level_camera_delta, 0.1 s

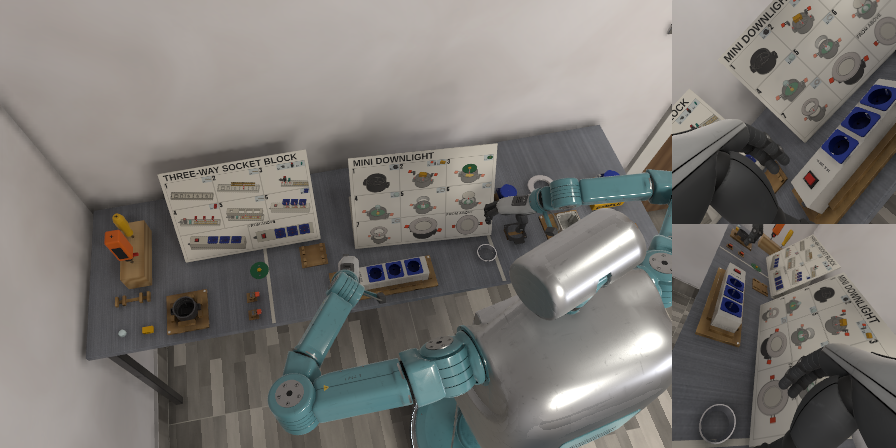R 411 1343 753, 0 100 0, -92 0 40, 67, tips 15 6 124, 21 88 125, 5 88 125. L -18 1344 585, 0 100 0, 3 0 -100, 66, tips 15 -6 124, 21 -87 125, 4 -88 125. Base. Camera 1498, -4 87 49, 100 4 0

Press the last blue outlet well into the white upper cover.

done
